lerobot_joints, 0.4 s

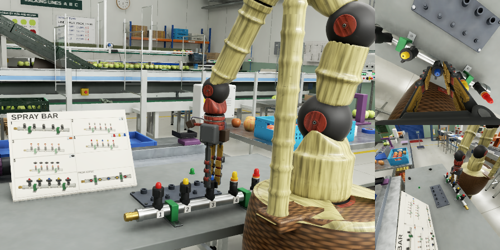R joints -20 -11 41 123 0 27 168, 344 117 960, 0 0 -100, 53 -85 0, 33. Torso joints 263. Base. Camera -601 763 1337, 85 -50 -18, -50 -87 4
{"j1.pos": -20.1, "j2.pos": -10.9, "j3.pos": 40.7, "j4.pos": 123.0, "j5.pos": 0.0, "j6.pos": 26.8, "j7.pos": 168.2, "grip.pos": 25, "t1.pos": 263.5, "forward.pos": 0.0, "left.pos": 0.0, "turn_left.pos": 0.0}

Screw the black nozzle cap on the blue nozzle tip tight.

{"j1.pos": -20.4, "j2.pos": -10.8, "j3.pos": 40.7, "j4.pos": 123.0, "j5.pos": -0.5, "j6.pos": 27.2, "j7.pos": 169.0, "grip.pos": 48, "t1.pos": 263.5, "forward.pos": 0.1, "left.pos": 0.1, "turn_left.pos": 0.0}
